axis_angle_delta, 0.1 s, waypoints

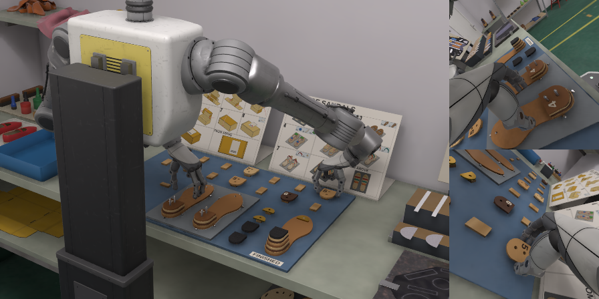R 659 -294 28, 0 0 -100, 1 100 0, 47, tips 13 17 134, 25 80 135, 7 80 135, -11 44 71. L 317 52 77, -2 -1 -100, -1 100 -1, 69, tips 12 -9 134, 26 -93 135, 7 -94 136, -11 -43 69. Base. Camera -1088 -948 989, 78 48 -41, 53 -85 3

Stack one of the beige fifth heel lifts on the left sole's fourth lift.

right position: 0.0 0.0 0.0; rotation: 0.84 -0.51 -0.18 0.8; gripper: 2.9; thumb: 0.2 2.4 -0.4; index: -0.1 -1.1 -0.2; middle: 0.0 -1.1 -0.4; ring: 0.0 0.0 -0.5
left position: 9.3 -1.8 -0.4; gripper: 6.9; thumb: 0.0 0.1 0.0; index: 0.0 0.0 0.0; middle: 0.0 -0.1 0.0; ring: 0.0 0.0 0.2
base: 0.0 0.0 0.0
